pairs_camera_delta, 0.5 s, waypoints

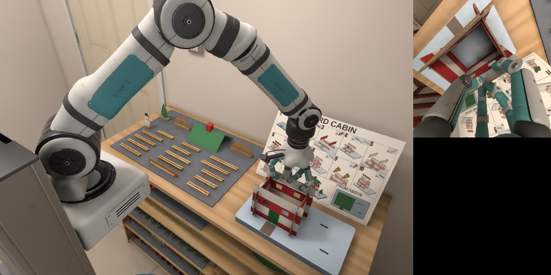R 271 133 871, 6 78 62, 63 -51 59, 2, tips 0 -6 145, 41 -13 147, 7 8 146, -6 9 146, -41 -13 147. Base. Camera 1577, -1 -81 -59

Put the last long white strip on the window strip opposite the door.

position x=-1 y=+4 z=+3 rotation rx=+0.5 ry=+0.2 rz=-0.3 grip=-2 thumb thumb_x=+0 thumb_y=+11 thumb_z=-7 index index_x=+0 index_y=+0 index_z=+0 middle middle_x=-5 middle_y=-6 middle_z=-4 ring ring_x=+6 ring_y=-8 ring_z=-6 little little_x=+0 little_y=+0 little_z=+0 | base forward=+0 left=+0 turn_left=+0.0
